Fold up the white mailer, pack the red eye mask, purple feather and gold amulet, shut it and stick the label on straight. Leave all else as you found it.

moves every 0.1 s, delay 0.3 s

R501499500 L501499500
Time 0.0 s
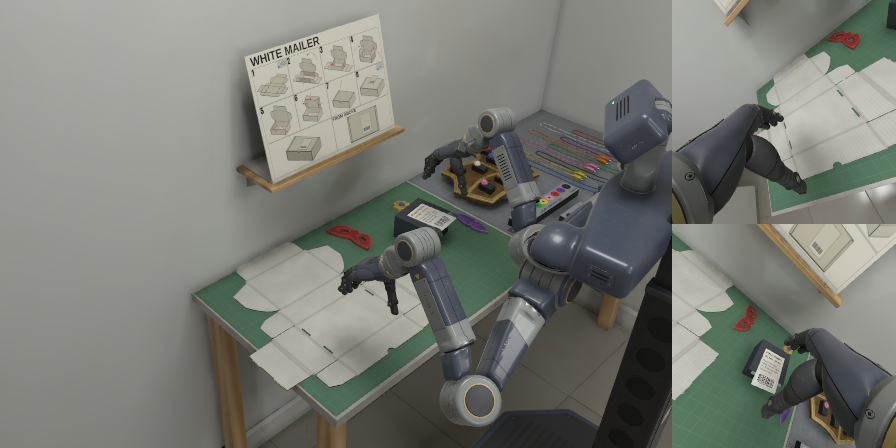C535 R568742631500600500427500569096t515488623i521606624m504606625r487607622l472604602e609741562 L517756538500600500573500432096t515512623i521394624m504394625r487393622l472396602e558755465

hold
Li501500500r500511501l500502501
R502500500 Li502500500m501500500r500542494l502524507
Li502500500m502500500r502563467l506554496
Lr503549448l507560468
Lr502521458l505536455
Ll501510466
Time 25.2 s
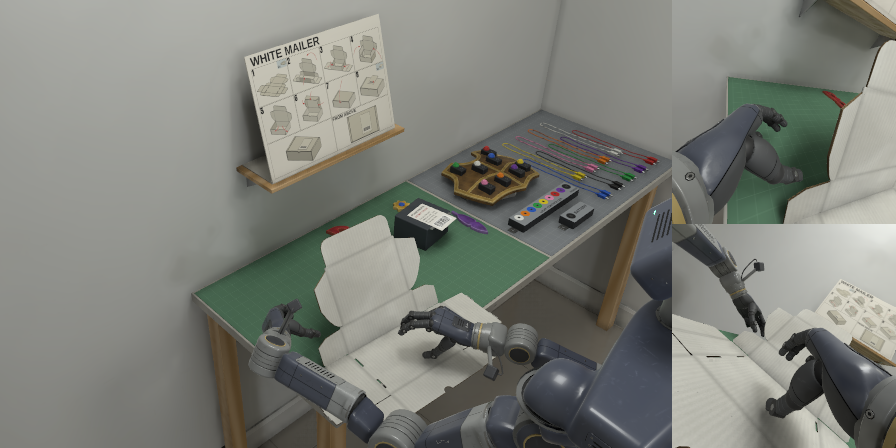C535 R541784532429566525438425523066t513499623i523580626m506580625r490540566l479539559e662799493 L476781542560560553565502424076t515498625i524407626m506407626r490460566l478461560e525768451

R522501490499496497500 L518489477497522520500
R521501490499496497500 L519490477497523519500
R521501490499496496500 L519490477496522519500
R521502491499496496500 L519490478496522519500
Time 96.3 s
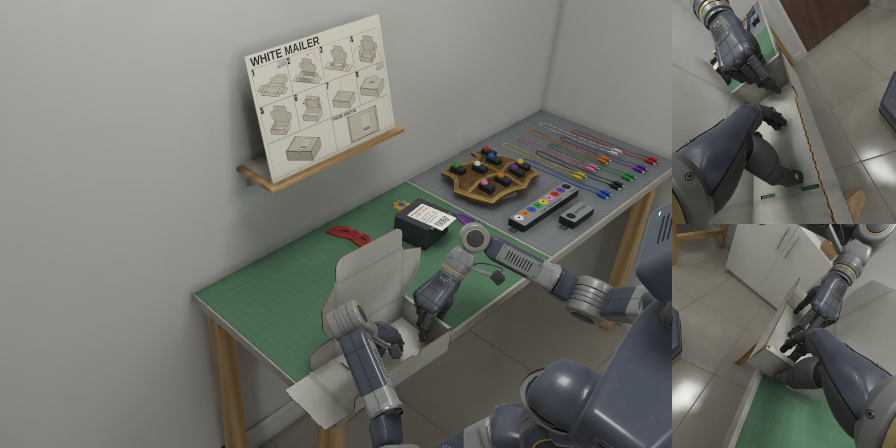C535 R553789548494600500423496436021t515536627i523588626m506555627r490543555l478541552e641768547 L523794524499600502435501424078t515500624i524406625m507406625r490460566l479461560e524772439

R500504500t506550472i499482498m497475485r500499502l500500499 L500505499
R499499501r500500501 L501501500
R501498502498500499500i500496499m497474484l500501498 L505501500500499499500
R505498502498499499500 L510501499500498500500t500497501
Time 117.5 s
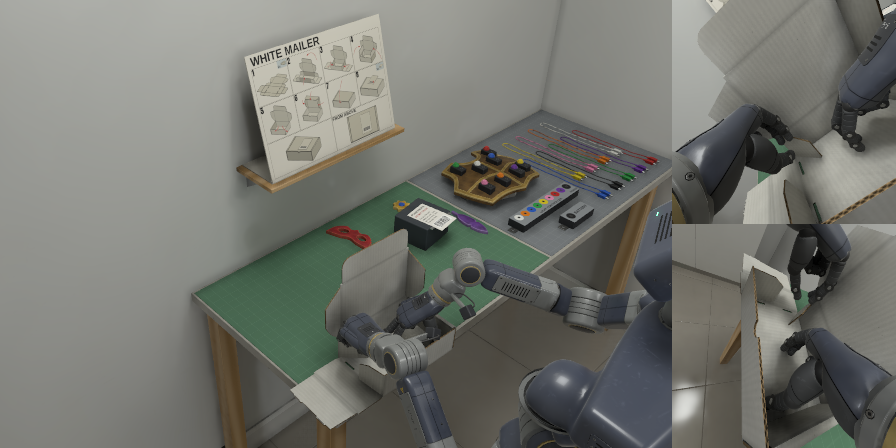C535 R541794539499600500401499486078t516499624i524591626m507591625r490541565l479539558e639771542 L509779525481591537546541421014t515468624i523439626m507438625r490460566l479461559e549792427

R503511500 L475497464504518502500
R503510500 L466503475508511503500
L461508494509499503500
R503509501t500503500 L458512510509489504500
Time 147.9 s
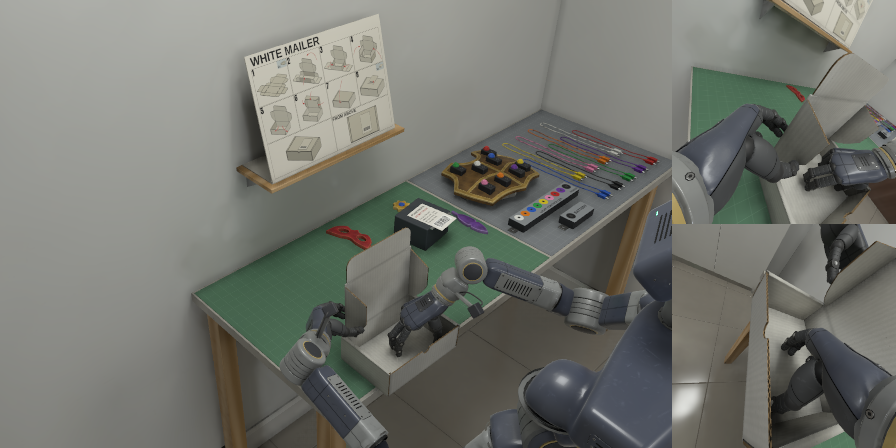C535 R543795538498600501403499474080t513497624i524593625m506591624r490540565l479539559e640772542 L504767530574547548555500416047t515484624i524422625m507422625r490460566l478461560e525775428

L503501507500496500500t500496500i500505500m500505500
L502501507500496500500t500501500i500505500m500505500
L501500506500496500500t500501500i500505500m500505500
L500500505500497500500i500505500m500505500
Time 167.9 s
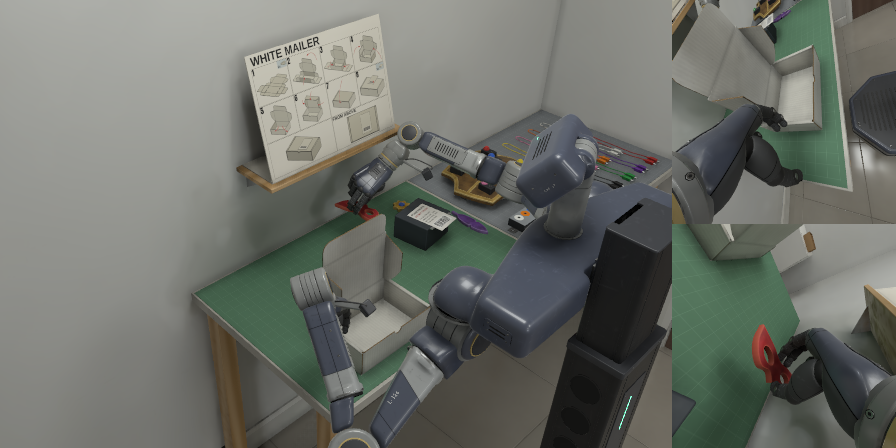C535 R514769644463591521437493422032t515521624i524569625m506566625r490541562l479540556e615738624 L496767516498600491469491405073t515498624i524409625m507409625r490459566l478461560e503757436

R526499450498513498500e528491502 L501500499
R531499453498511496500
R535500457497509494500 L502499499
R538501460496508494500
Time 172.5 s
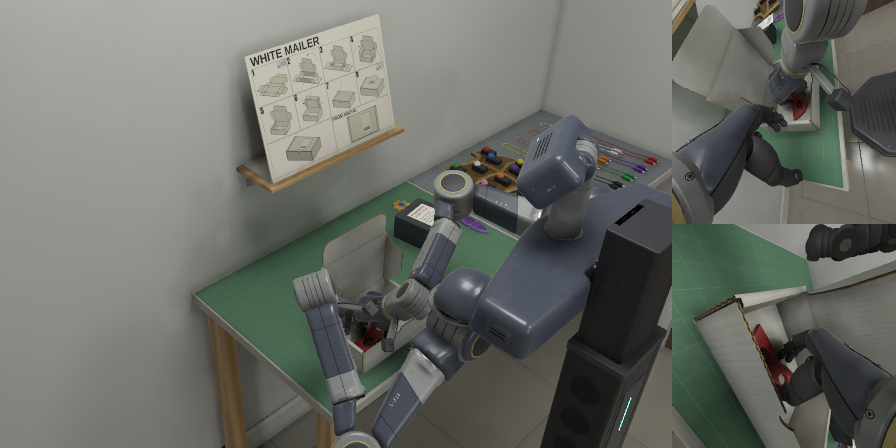C535 R520793551518591538410500544044t515516624i523574625m506577625r491540565l479539559e566724589 L497767514498600492470491405073t515498624i524409625m507409625r490459566l478461560e504758435

hold
R501499500i501504501
Ri501503501
R501494500
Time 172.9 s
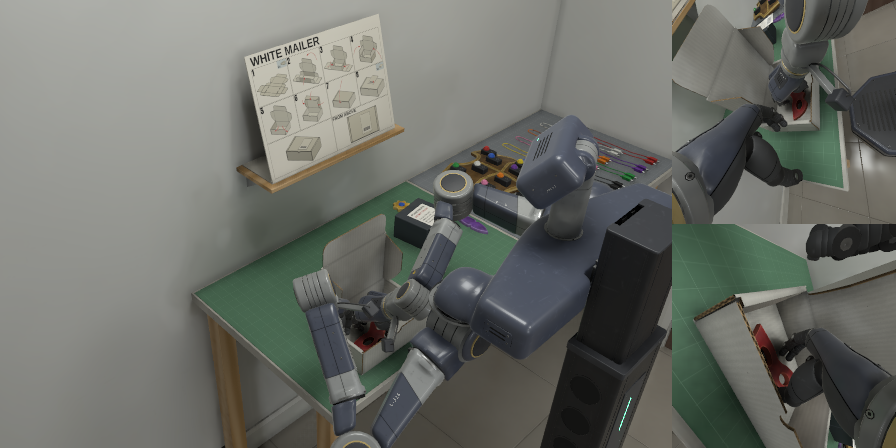C535 R520793551518591538410500544049t515515624i523580625m506579625r491540566l479539560e566724589 L497767514498600492470491405073t515498624i524409625m507409625r490459566l478461560e504758436

R502479499i501501500e500487499
R505465498500499500500i500497500e502478501
R510459496499497499500
R517462496497492497500i499497500
R526474501494483493500
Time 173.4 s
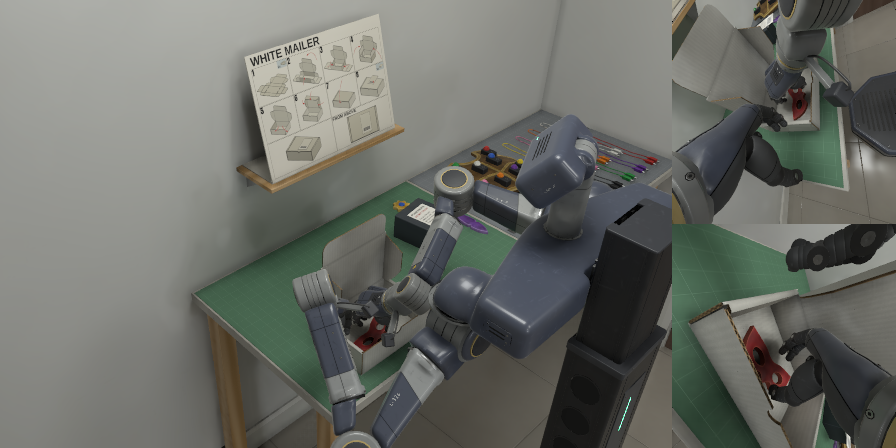C535 R520787551518591538410500543050t515515624i524582626m506579625r491540566l479539560e566721589 L497767514498600492470491405073t515498624i524409625m507409625r490459566l478461560e504758435

R534486507492476491500e531492539
R538492511491475492500e540496545
R540494516492477493500e547499544
R540495523494481496500e556503544
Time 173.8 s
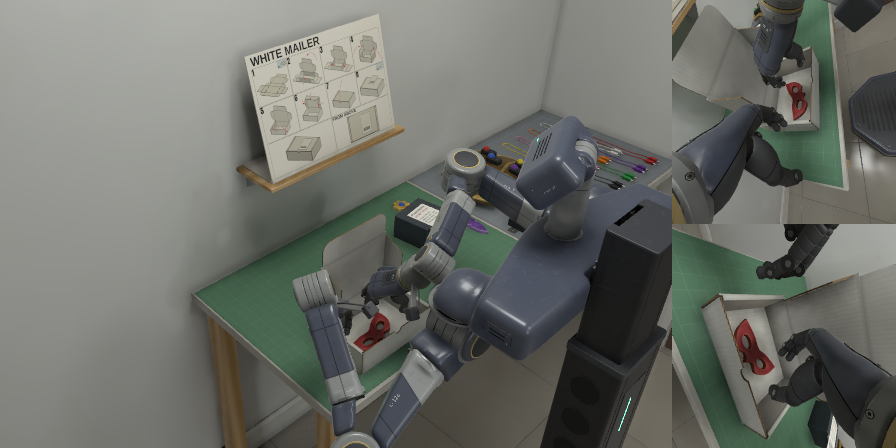C535 R529774550518592535404509525049t515515624i523579626m506579625r491540566l479539560e571713596 L497767514498600492470491405073t515498624i524409625m507409625r490459566l478461560e504758436

R539496530495485499500e566507541
R540497536496487501500e579512536
R539498541498488502500e591515528
R535498545499490503500e599517515
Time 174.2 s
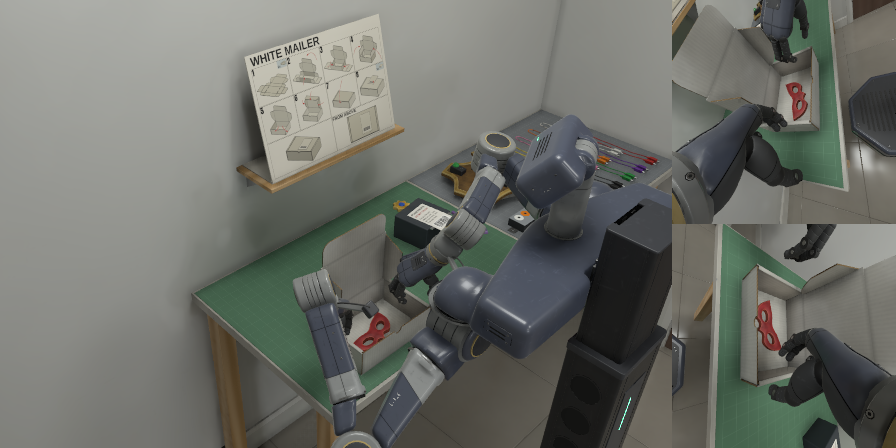C535 R546771558514594531402517491049t515515624i523579626m506579625r491540566l479539560e592712615 L497767514498600492470491405073t515498624i524409625m507409625r490459566l478461560e504758435

R531498548499492504500e602519499
R528499550500492504500e598522486
R526499551501492505500e586522472
R525499552501493505500
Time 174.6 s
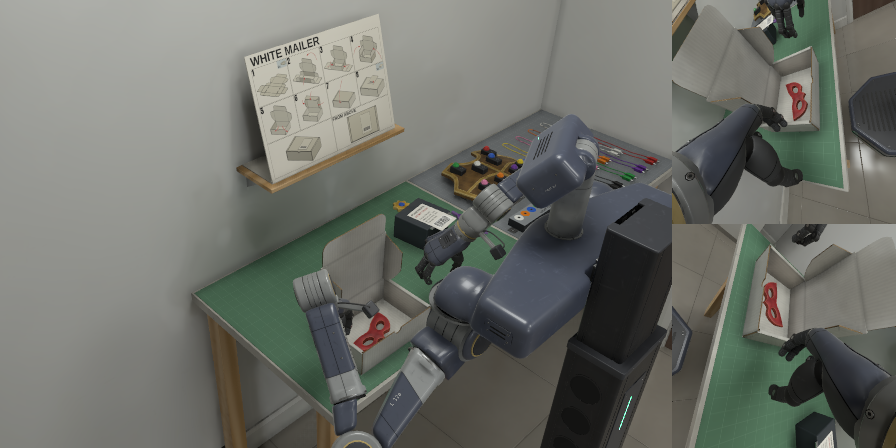C535 R562770576504596529404512474049t515515624i523579626m506579625r491540566l479539560e632718627 L497767514498600492470491405073t515498624i524409625m507409625r490459566l478461560e504758435

R525500552502493505500
R525500552502492505500
R525500552501492504500
R525500552501492504500e518518479
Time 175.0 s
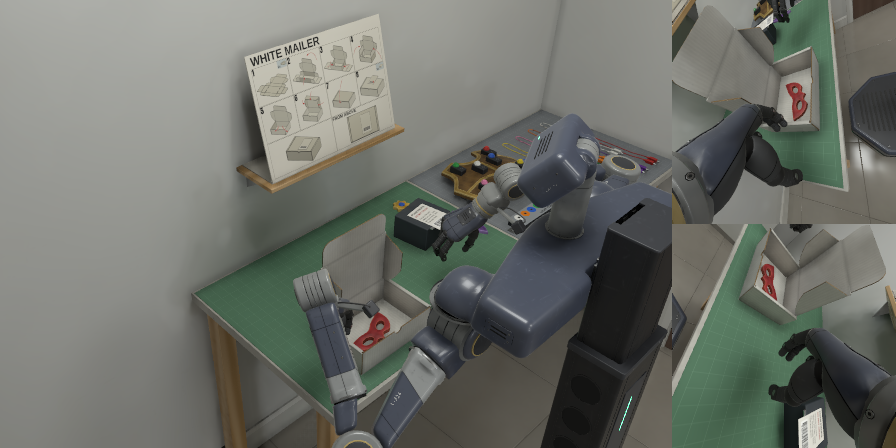C535 R573770599494595529407505463049t515515624i523579626m506579625r491540566l479539560e671728615 L497767514498600492470491405073t515498624i524409625m507409625r490459566l478461560e504758435

R525499551502492505500e510515485
R525499551502492505500e503514492
R524499551502492505500e499510498
R524500551502492504500e493506505
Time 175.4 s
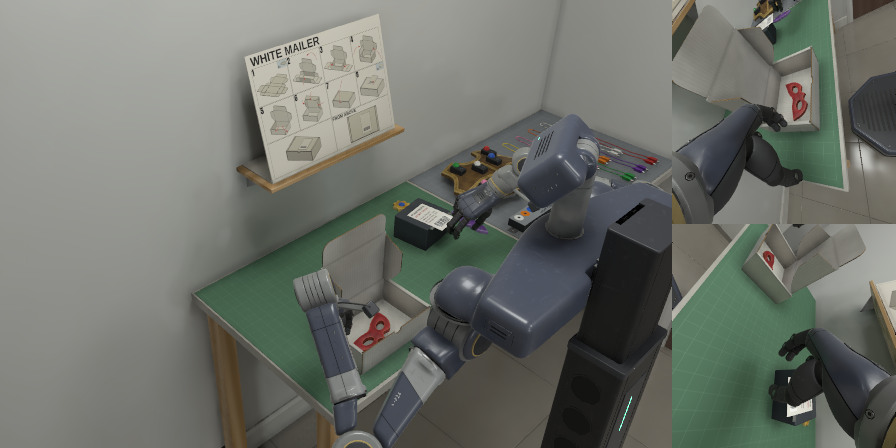C535 R583770622483594529412498453049t515515624i523579626m506579625r491540566l479539560e685739602 L497767514498600492470491405073t515498624i524409625m507409625r490459566l478461560e504758435

R524500551502492504500e490504509
R524499550501492505500e486500514
R521499542501494504500e487496514
R511499522501497502500
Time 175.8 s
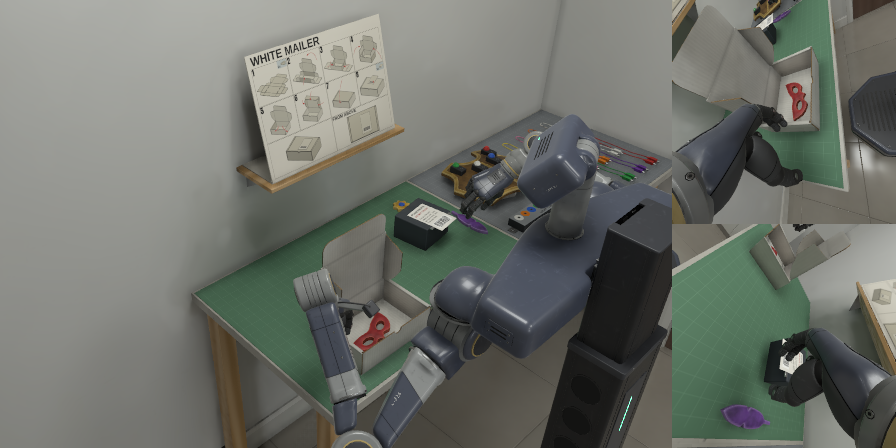C535 R594770644472592528419493442049t515515624i523579626m506579625r491540566l479539560e684744601 L497767514498600491470491405073t515498624i524409625m507409625r490459566l478461560e504758436

R503499505
hold
hold
hold
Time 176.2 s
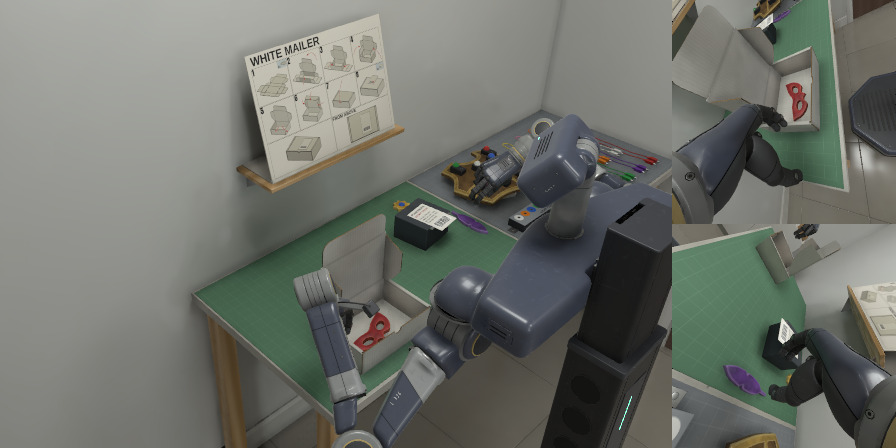C535 R601770659465590526424489436049t515515624i523579626m506579625r491540566l479539560e680744605 L497767515498600491470491405073t515498624i524409625m507409625r490459566l478461560e504758435

R501500500
L500500499
hold
hold
R495515505t500501500i500498500m500498500
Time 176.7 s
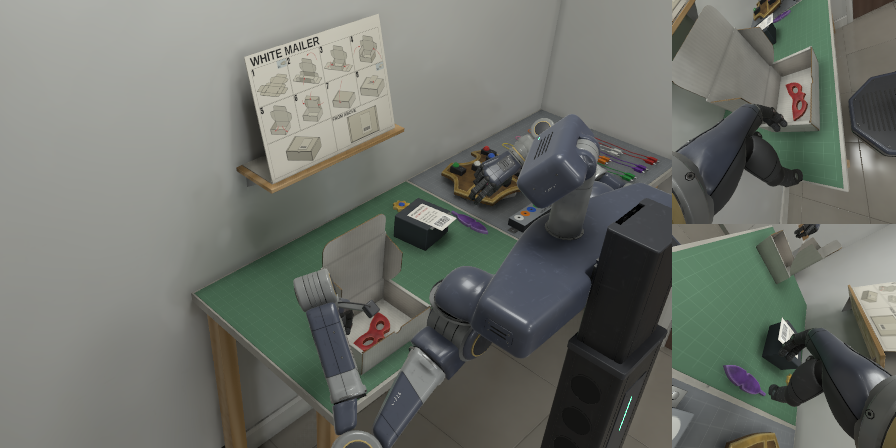C535 R601770659465590527424489436049t515515624i523579626m506579625r491540566l479539560e680743605 L497767514498600491470491405073t515498624i524409625m507409625r490459566l478461560e504758435

R490530512t500504500r500500499l500500499
R490533513500500499500t500501500i500499500m500499500r499500500l501500500e487510506
R493529509e491507504
R496526505
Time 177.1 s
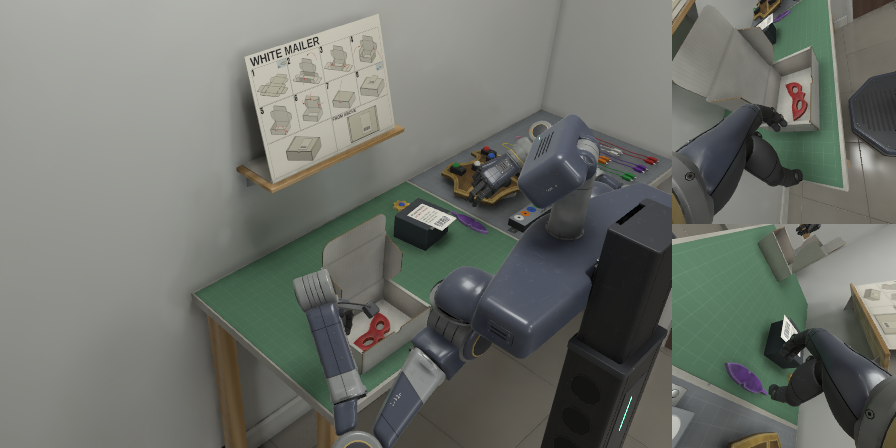C535 R599774660465590526424489436047t515516624i523578626m506578625r491540566l479539560e679745606 L497767514498600492470491405073t515498624i524409625m507409625r490459566l478461560e504758435

R499525502
R500524500 L500499499
R500521499
R500512499
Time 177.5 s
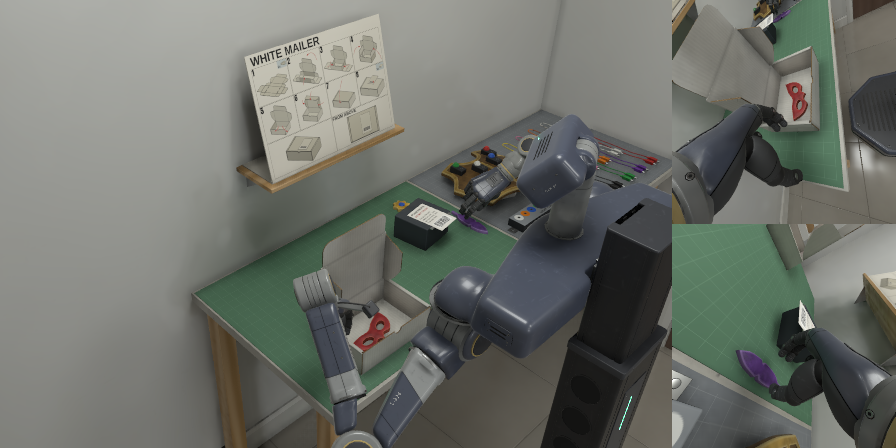C535 R597787664466590526424490436046t515517624i523577626m506577625r490540566l479539560e674749608 L497767514498600491470491405073t515498624i524409625m507409625r490459566l478461560e504758435

hold
hold
hold
Rt501504500i500495500m500495500
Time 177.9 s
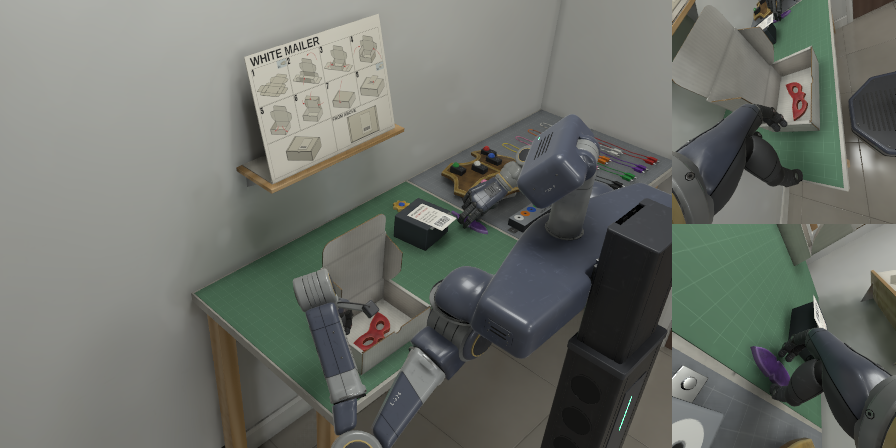C535 R597794664466590527424490436046t514517624i523577626m506577625r490540566l479539560e672754607 L497767514498600492470491405073t515498624i524409625m507409625r490459566l478461560e504758435

hold
Rt501504500i500494500m500495500
Rt502504500i500494500m500495500
Rt502504500i500494500m500495500
Rt502505500i500494500m500495500
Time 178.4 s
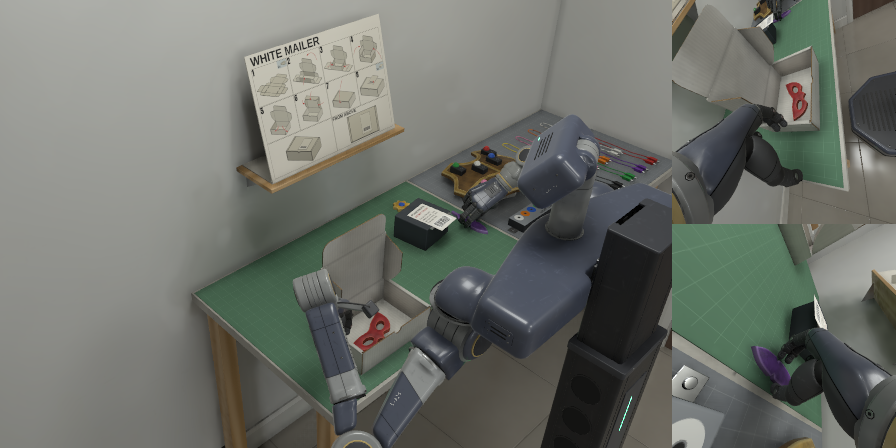C535 R597794664466590527423491436040t513518624i523573626m506573625r490540566l479539560e672754607 L497767514498600492470491405073t515498624i524409625m507409625r490459566l478461560e504758436

Rt502505500i500494500m500495500
Rt502500500i500499499m500495500
Rm500495500
Rm500498500
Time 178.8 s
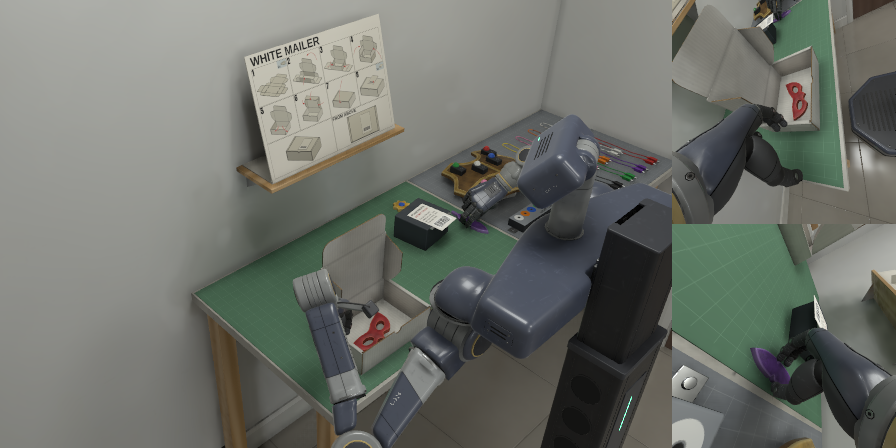C535 R596794664466590527424490436032t513521624i523567626m506567625r490540566l479539560e672754607 L497767514498600492470491405073t515498624i524409625m507409625r490459566l478461560e504758436

Rt502505500i500496500m500499499r500500499l500500499
Rr500500498l500500498
hold
Rr500501498l500500498
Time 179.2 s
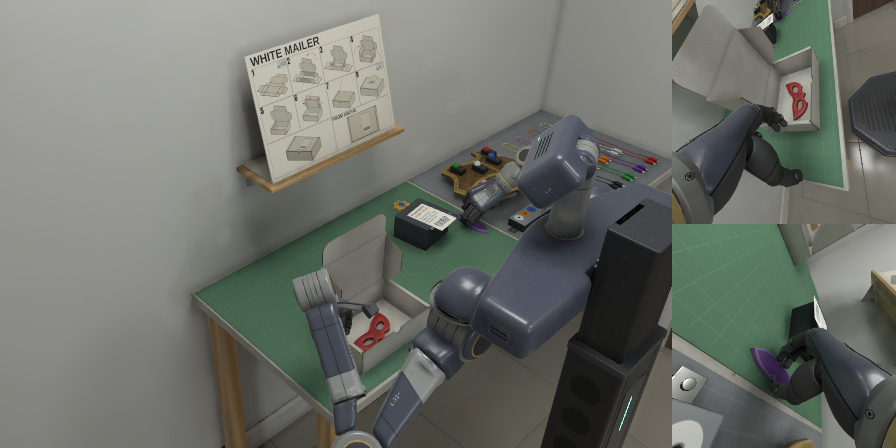C535 R596794664466590527424490436030t513520624i524567625m506563626r490540566l479539560e672754607 L497767514498600492470491405073t515498624i524409625m507409625r490459566l478461560e504758435

hold
hold
R501500500
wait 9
R501498499
R501494499
R501486499r500500499e504492501
R502477498e505488502
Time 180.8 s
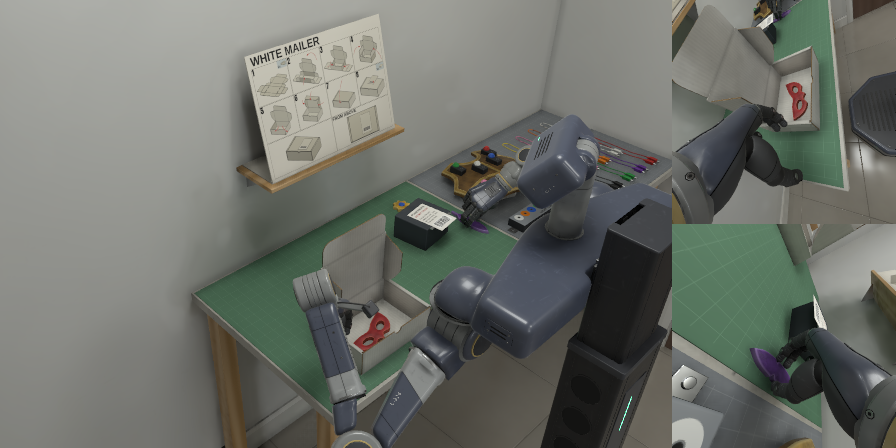C535 R596794664466590527424490436028t514522625i524566626m506563625r490541563l478539557e672754607 L497767514498600491470491405073t515498624i524409625m507409625r490459566l478461560e504758435

R503470496e506487501
R504466495e507485501
R506463493e509483500
R508459491
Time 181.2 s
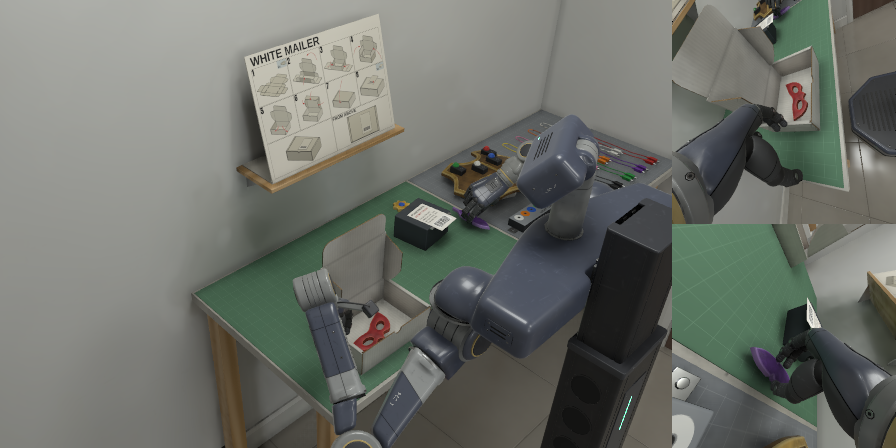C535 R597789664466590527424490436028t515522625i524566626m506563625r490541562l478539557e674751607 L497767514498600491470491405073t515498624i524409625m507409625r490459566l478461560e504758435

R507467491
R504485495
hold
R500500500
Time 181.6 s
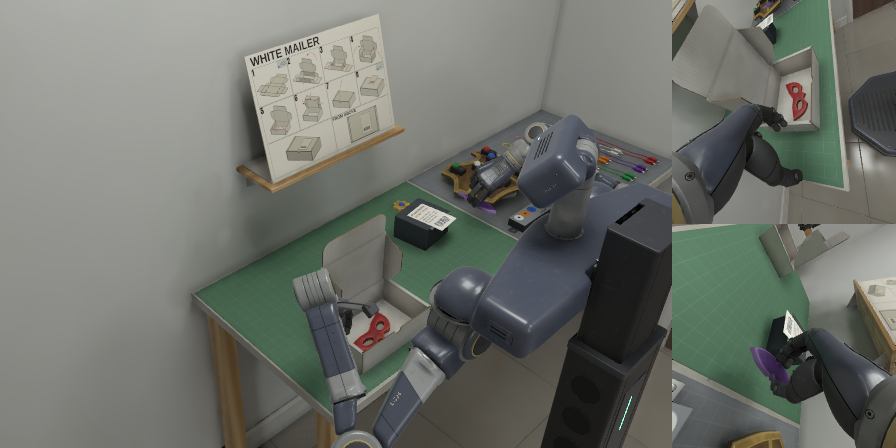C535 R599772661466590527424490436028t515522625i524566626m506563625r490541562l478539557e678744607 L497767514498600491470491405073t515498624i524409625m507409625r490459566l478461560e504758435

hold
R493499488500502499500
R481499469500504498500e508502492
R474500456499505497500e509500492
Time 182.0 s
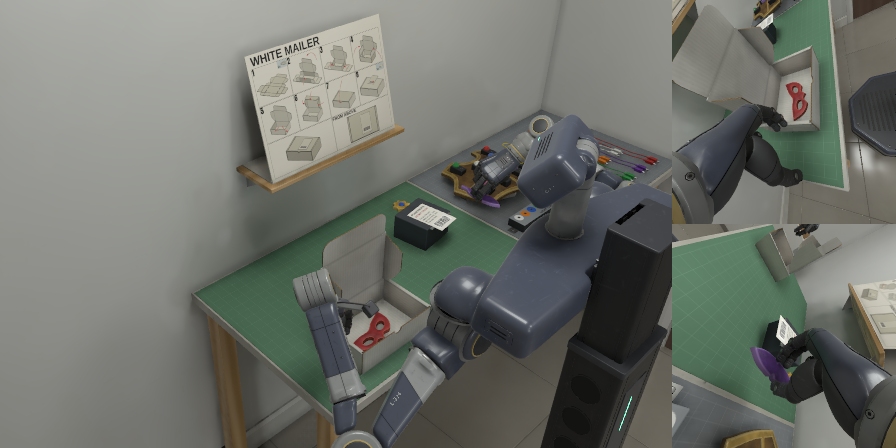C535 R600769660466590527424490436028t515522625i524566626m506563625r490541562l478539557e678742607 L497767514498600491470491405073t515498624i524409625m507409625r490459566l478461560e504758436

R471499452499505496500e506499495
R471499453499505496500e501496500
R471500453499505496500e500492503
R471500453499505497500e494489508
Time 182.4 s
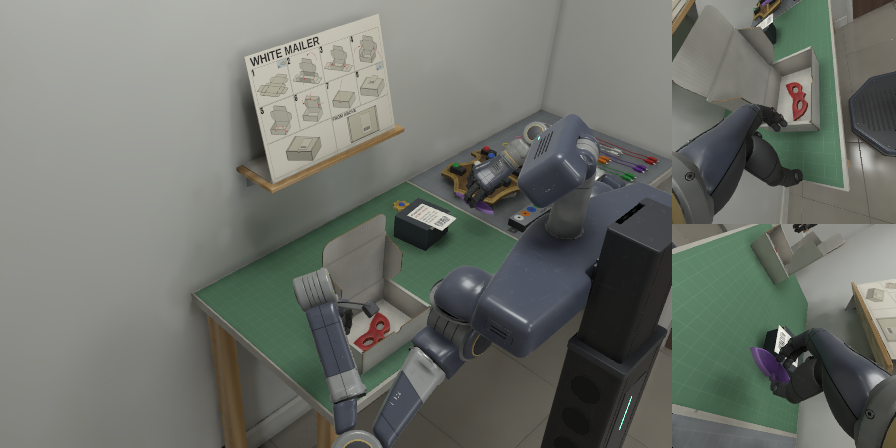C535 R593769649470591527420492440028t515522625i524566626m506563625r490541562l478539557e681743604 L497767514498600491470491405073t515498624i524409625m507409625r490459566l478461560e504758435

R471500453499505497500t500503499e490488512
R471500453498505497500e483483517
R471499453498505497500
R471499453499505496500
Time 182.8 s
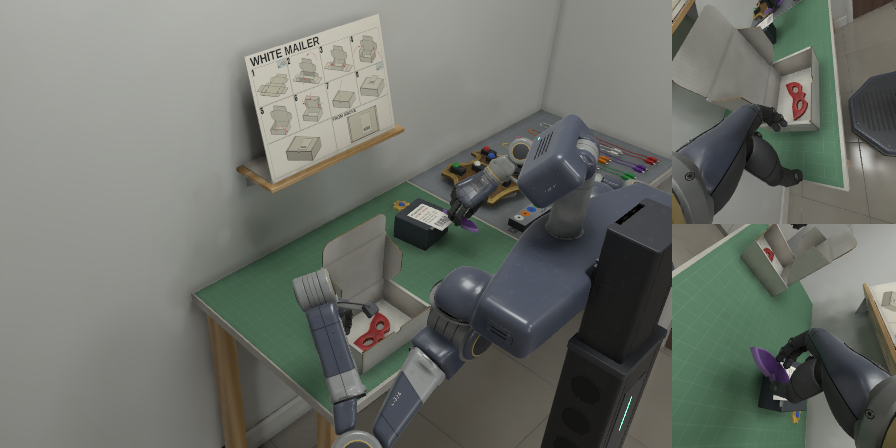C535 R580769629479593528415497447028t515522625i524566626m506563625r490541562l478539557e681739606 L497767514498600491470491405073t515498624i524409625m507409625r490459566l478461560e504758435

R471500453499505496500
R473500453498505497500e455476524
R477500452498505497500e449477520
R486501451499505496500
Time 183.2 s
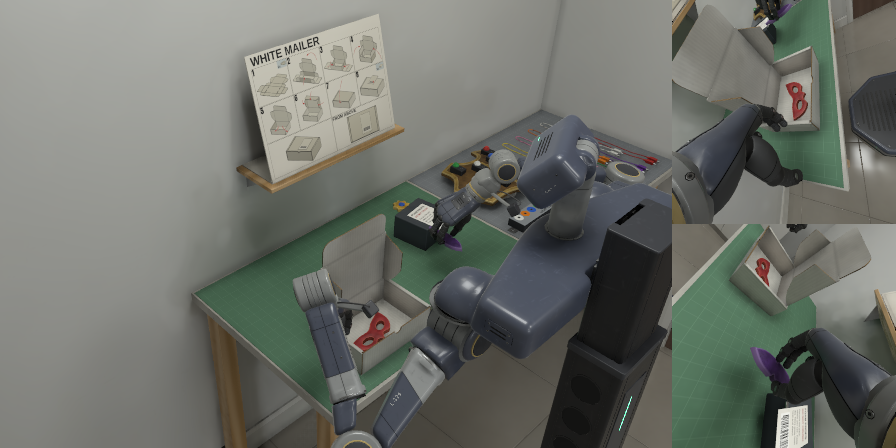C535 R566769608487595528412502453028t514522624i524566626m506563625r490541562l478539557e671731615 L497767514498600491470491405073t515498624i524409625m507409625r490459566l478461560e504758436

R497502450499504495500
R501503451499504495500
R498503453500504495500
R488503456500505496500
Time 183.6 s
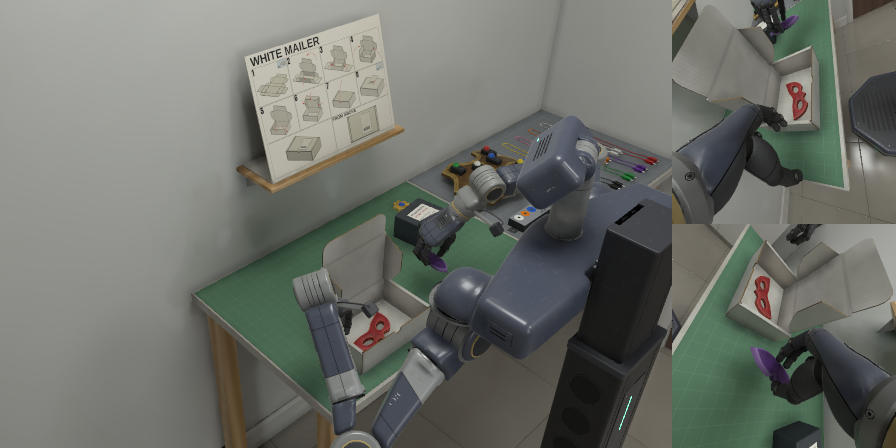C535 R556770587494596527409506459028t514522624i524566626m506563625r490541562l478539557e649721625 L497767514498600491470491405073t515498624i524409625m507409625r490459566l478461560e504758436

R474503458501507497500e420485486
R467503463502510498500e421485476
R466502468503511500500
R465503475505514503500
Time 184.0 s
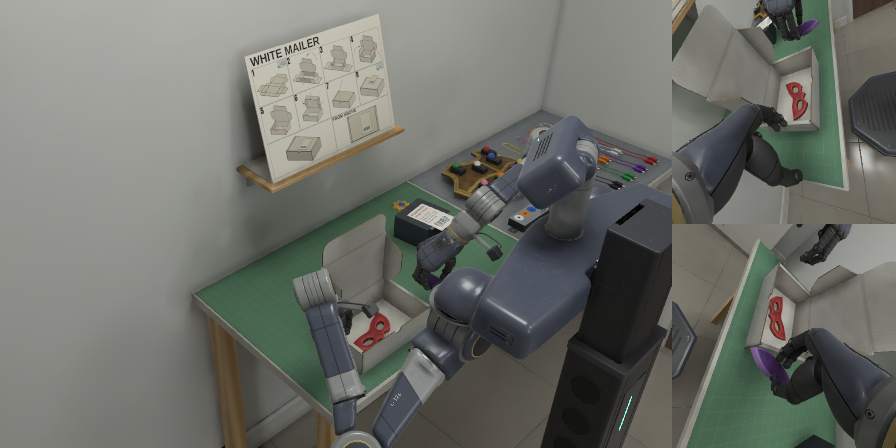C535 R554771567503596527407513465028t514522624i524566626m506563625r490541562l478539557e622715626 L497767514498600491470491405073t515498624i524409625m507409625r490459566l478461560e504758436

R464503481507519506500
R463503485509523509500
R463503489510525511500e455497452
R472502493508520510500e469498462
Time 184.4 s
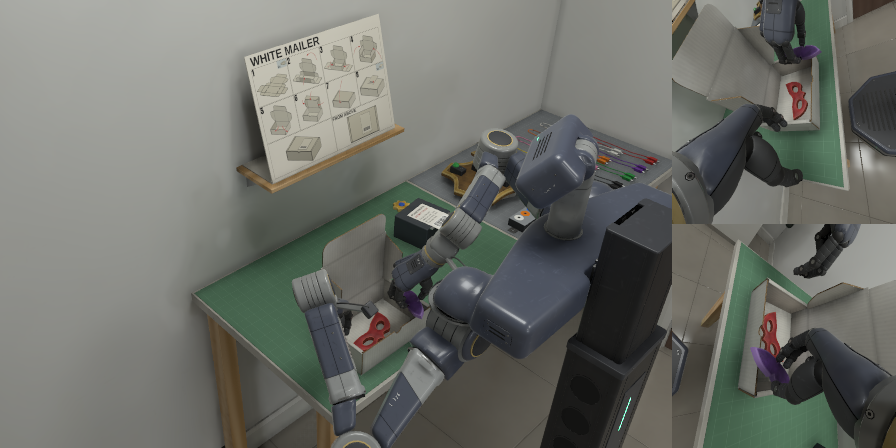C535 R538773553509594531403515483028t514522624i524566626m506563625r490541562l478539557e590710614 L497767514498600491470491405073t515498624i524409625m507409625r490459566l478461560e504758435

R488501497504510506500
R500500500501502502500
hold
hold
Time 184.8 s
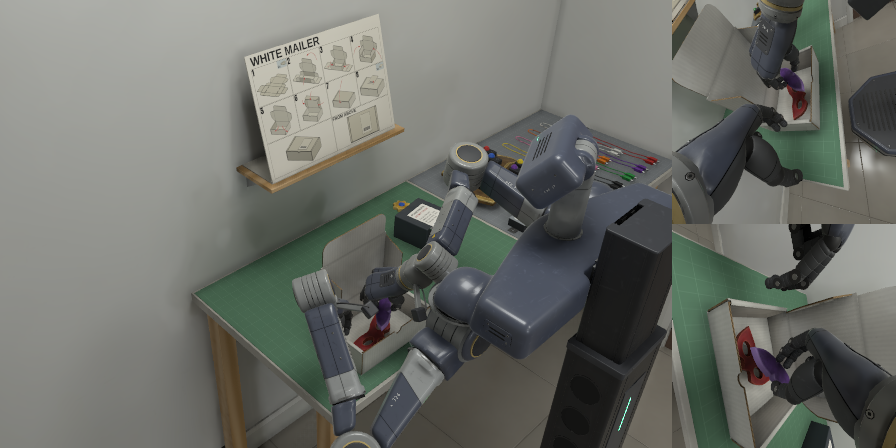C535 R522774549509591541402502518028t514522624i524566626m506563625r490541562l478539557e571709595 L496767514498600492470491405073t515498624i524409625m507409625r490459566l478461560e504758436

hold
R501500499
hold
R501500500
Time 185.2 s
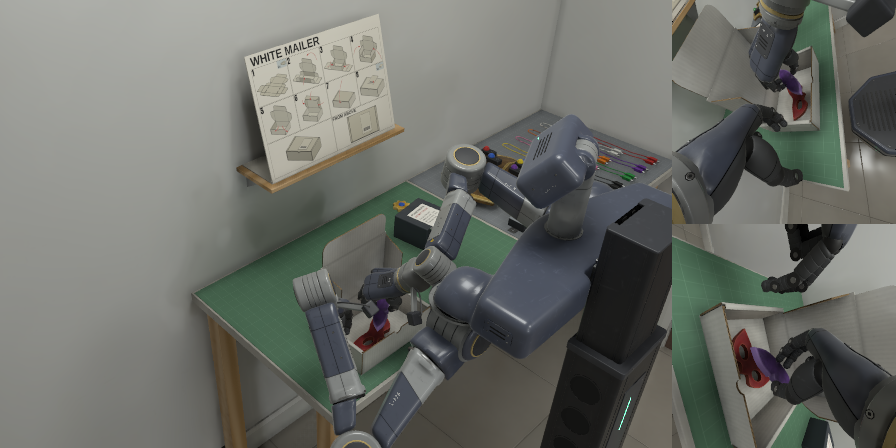C535 R522774549508591542402500520028t514522624i524566626m506563625r490541562l478539557e571710594 L497767514498600491470491405073t515498624i524409625m507409625r490459566l478461560e504758436

R501500500
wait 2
R498513504
R496526508
R497527507
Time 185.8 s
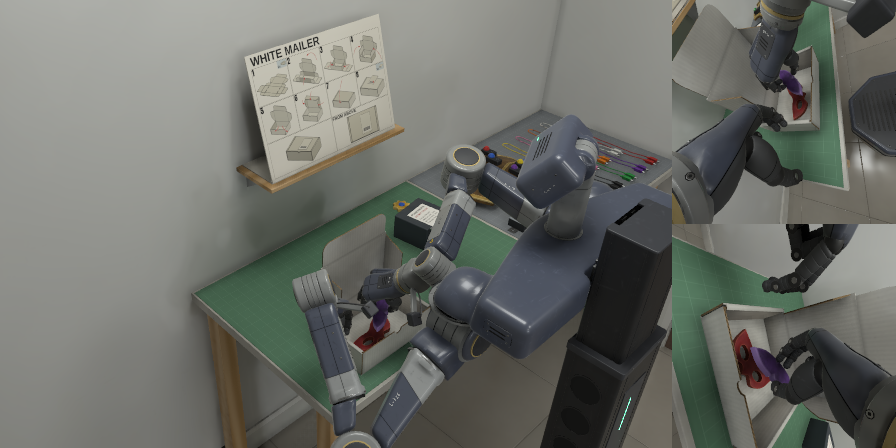C535 R522774549508591542402500520028t514522624i524566626m506563625r490541562l478539557e570710594 L497767514498600492470491405073t515498624i524409625m507409625r490459566l478461560e504758436

R499523503e498512500
R500521501e497510497
R501518500e498508499
R501510500
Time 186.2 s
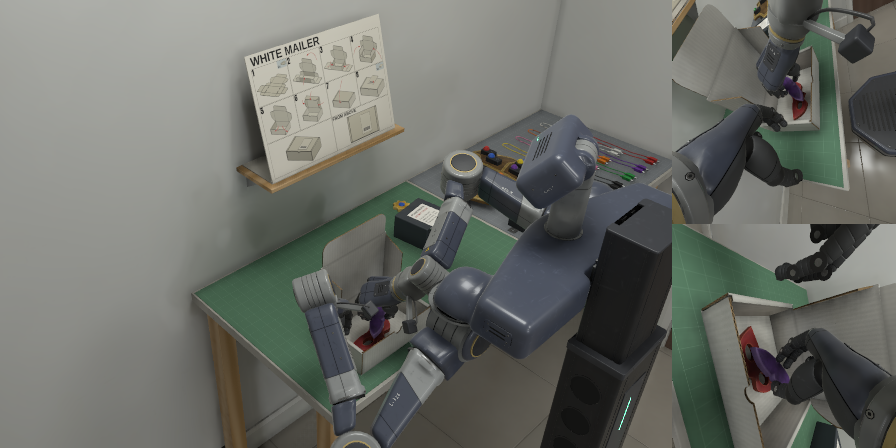C535 R520783551509591542402500520028t514522624i524566626m506563625r490541562l478539557e570715595 L497767514498600492470491405073t515498624i524409625m507409625r490459566l478461560e504758436

hold
hold
hold
hold
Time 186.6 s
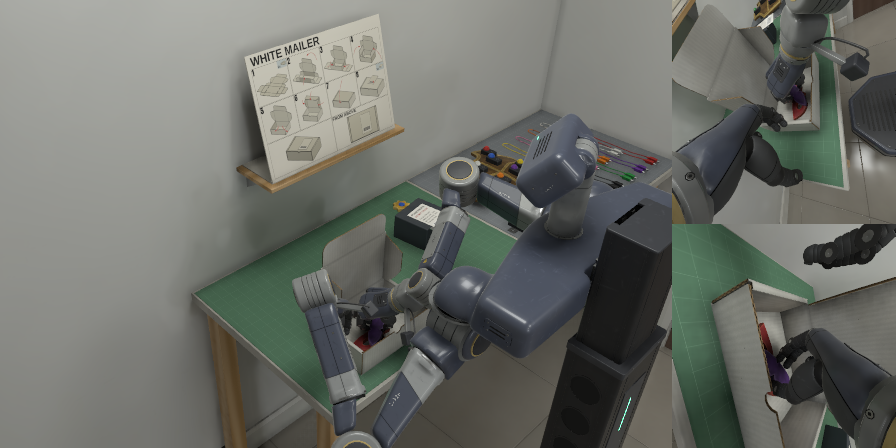C535 R520790551508591542402500520028t514522624i524566626m506563625r490541562l478539557e569718595 L497767514498600492470491405073t515498624i524409625m507409625r490459566l478461560e504758435

hold
hold
R502499501
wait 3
Rt500502500i500498500
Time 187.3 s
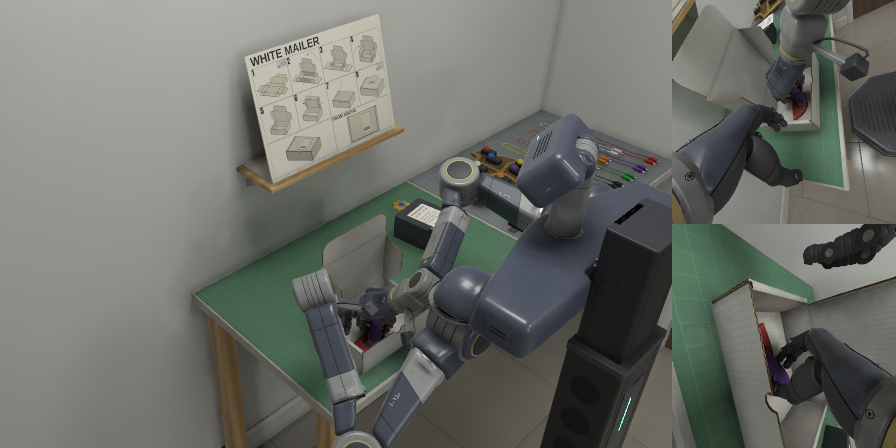C535 R520790552508591542402500520028t514522624i524566626m506563625r490541562l478539557e569718595 L497767514498600492470491405073t515498624i524409625m507409625r490459566l478461560e504758436

Rt501500500i500499500
Rt500498500i500502500m500502500
Rt500497500i500503500m500503500
Rt500496500i500504500m500505500
Rt500493500i500511499m500512500r500500501l500500501
Rt501486500i500517499m500519500r500500502l500500502
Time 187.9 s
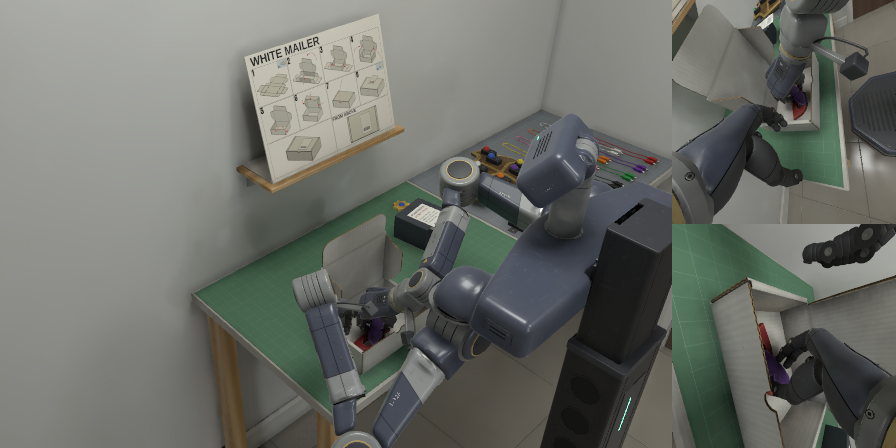C535 R520790552508591542402500520031t514520624i524567626m506564625r490541562l478539557e569718595 L497767514498600492470491405073t515498624i524409625m507409625r490459566l478461560e504758436

Rt501485500i500518499m500520500
Rt501491500r500500502
Rt500497500l501500501
hold
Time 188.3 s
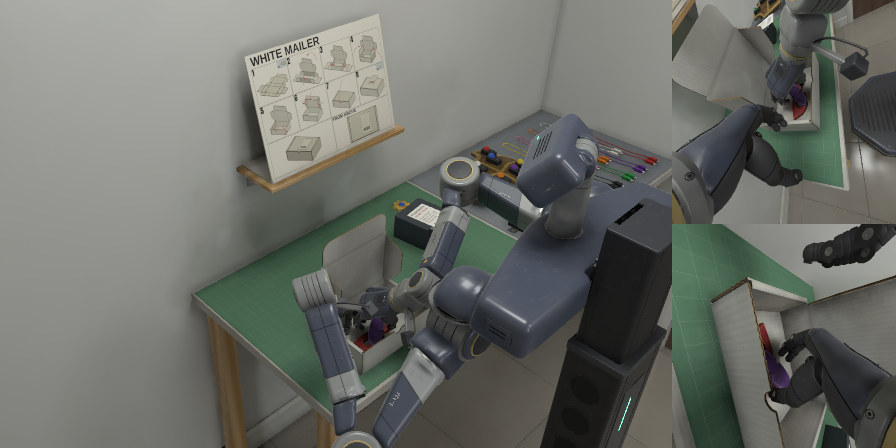C535 R520790552508591542402500520057t514509625i524582625m506581625r490541564l478539558e569718595 L497767514498600492470491405073t515498624i524409625m507409625r490459566l478461560e504758436

Rr500500501
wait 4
R502490499
R503475497
R510466496e505481504
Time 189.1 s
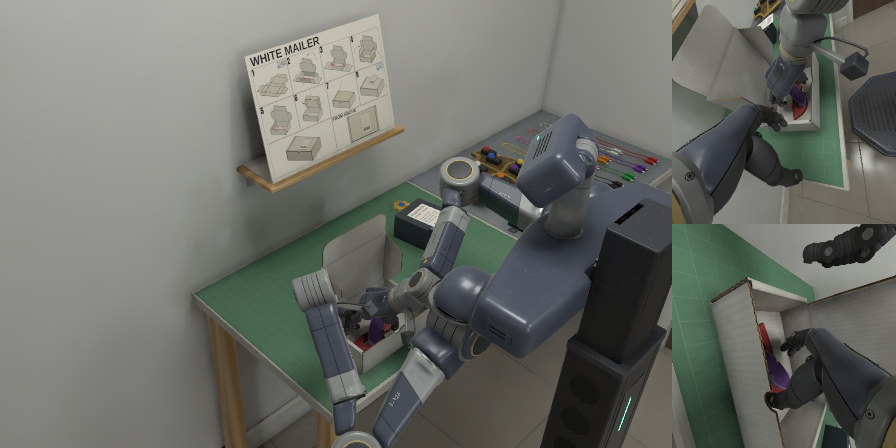C535 R520790552508591542402500520071t515503624i524590625m506589625r490541566l479539559e569718595 L497767514498600492470491405073t515498624i524409625m507409625r490459566l478461560e504758435

R522464497499502500500e507479504
R533470502498504501500e512482512
R543481509497505502500e516490518
R548490519496506502500e523495524
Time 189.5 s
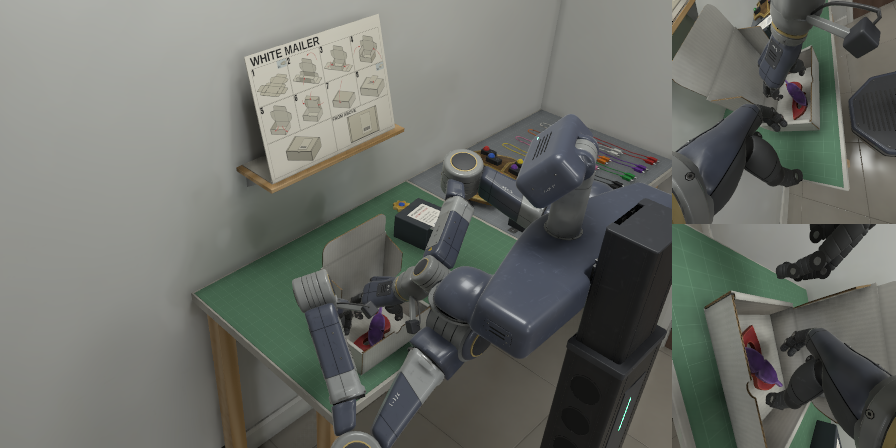C535 R523779550508591541402500520072t515503624i524590625m506589625r490541566l479539559e570714596 L497767514498600492470491405073t515498624i524409625m507409625r490459566l478461560e504758435

R548494529496507502500e532497531
R545495536496507502500e543498537
R539496540496507501500e553498539
R527496544496506501500e562500535
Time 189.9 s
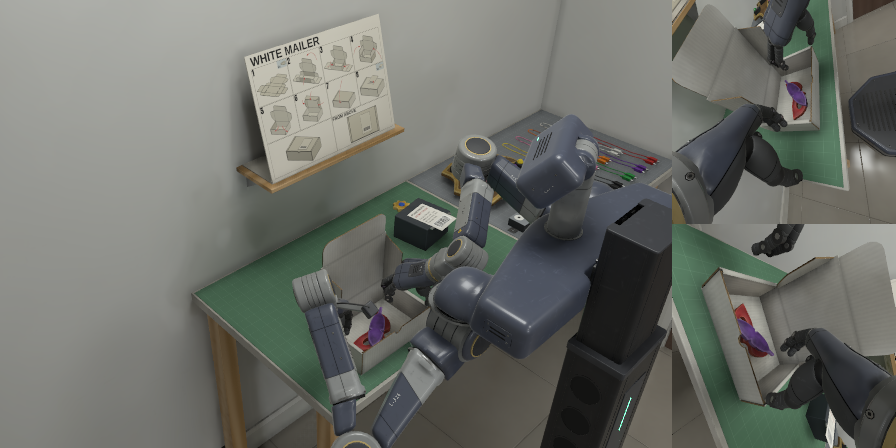C535 R542772556508593536404498528072t515503624i524590625m506590625r490541566l479539559e578708603 L497767514498600492470491405073t515498624i524409625m507409625r490459566l478461560e504758436

R512496546496506502500e567501530
R501497549496506502500e566502521
R493497553496506502500e561505513
R492497555496507502500e556508509
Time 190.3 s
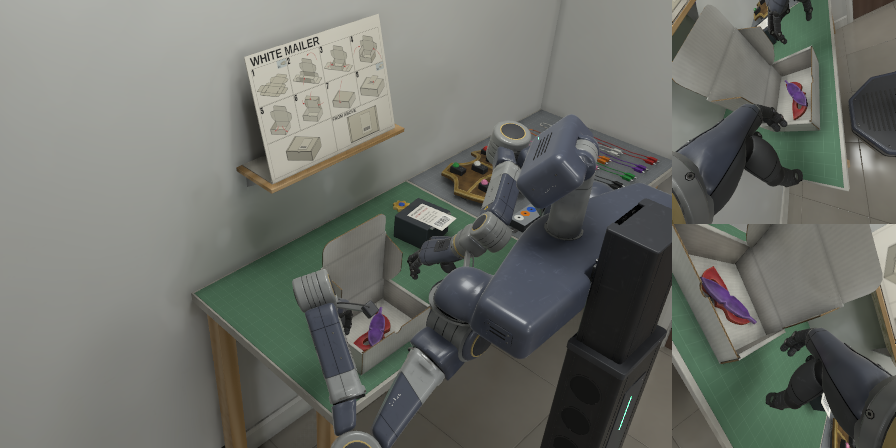C535 R556770574509595529407497537072t515503624i524590625m506590625r490541566l479539559e601707619 L497767514498600492470491405073t515498624i524409625m507409625r490459566l478461560e504758436

R495499557496507503500e552510504
R498500557497506503500e545510500
R500500557497506503500e539510498
R500500557496506503500e532511497
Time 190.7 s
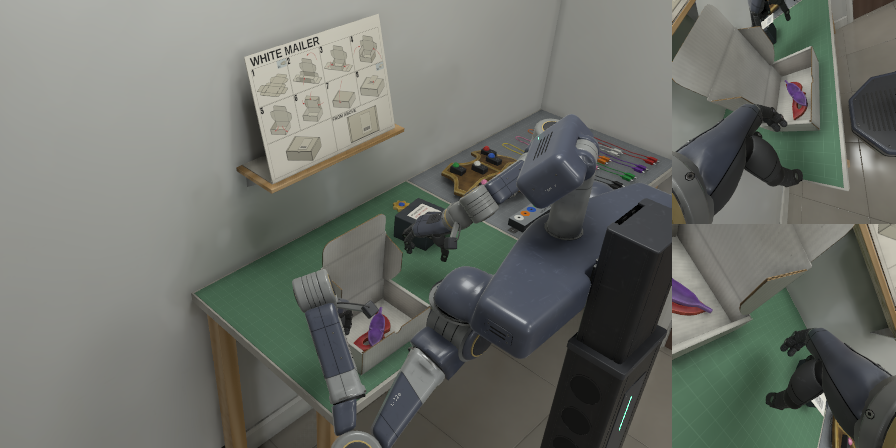C535 R553769597508597522411497546072t515503624i524590625m506590625r490541566l479539559e629709626 L497767514498600492470491405073t515498624i524409625m507409625r490459566l478461560e504758435

R500500557496506503500e524511497
R500500556497507502500e515509498
R500500556497507502500e508509499
R499499556496506503500e503510500
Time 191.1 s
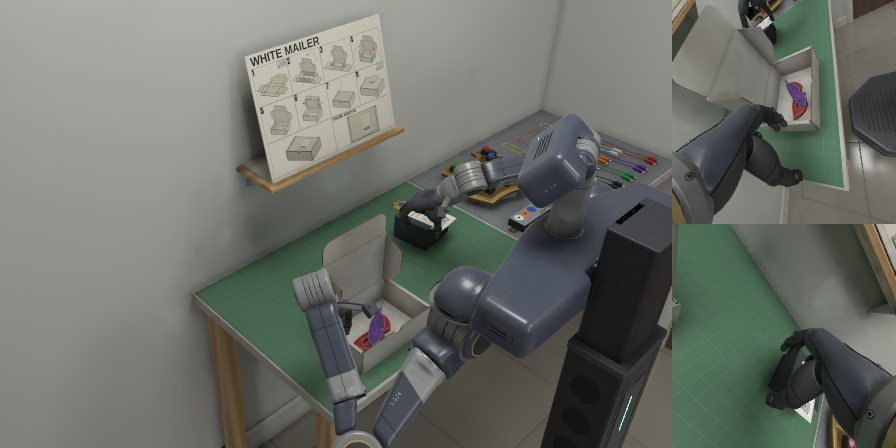C535 R553769623506599515416497555072t515503624i524590625m506590625r490541566l479539559e647714625 L497767514498600492470491405073t515498624i524409625m507409625r490459566l478461560e504758435

R500499556496506503500e498508501
R500500556497506503500e494509502
R499500556497506503500e489509503
R500500556497507502500e483508504
